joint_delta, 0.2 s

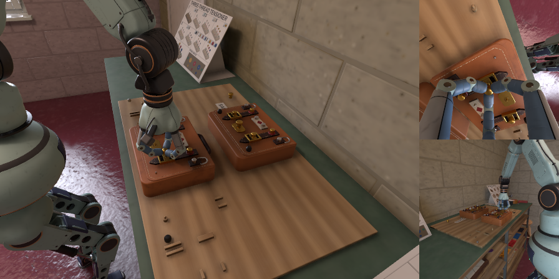R joints 55 24 113 10 39 -165, 245 -368 89, 0 0 -100, -21 98 0, 9, tips 0 -13 131, 10 6 131, -11 5 132. Torso joints 279. Base. Camera 22 -775 503, 52 57 -63, 75 -66 3

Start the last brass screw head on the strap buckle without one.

R499506498501496500491t500506497i492496495m510495494 B500500500
